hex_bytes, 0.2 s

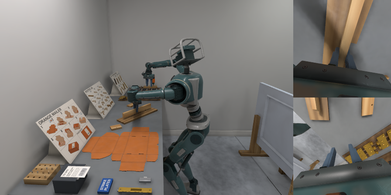R 14 437 1872, 0 100 1, -87 0 50, 40. L -116 601 1568, -1 100 0, -71 -1 70, 19. Base. Camera 656, -1 29 96, 100 3 0

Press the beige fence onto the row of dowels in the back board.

800800800800800800A397FE803846800800800FF6800800800
